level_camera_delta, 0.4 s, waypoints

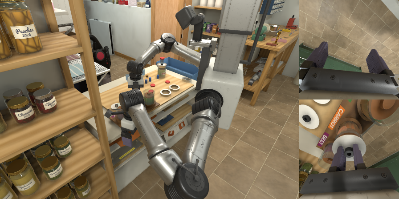R -84 587 957, 0 100 0, 100 0 9, 21. L -66 533 534, 0 100 0, 38 0 92, 94. Base. Camera 756, 0 56 83, 100 0 0

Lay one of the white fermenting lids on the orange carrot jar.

R500506499500500500488 L500500500 B500500500
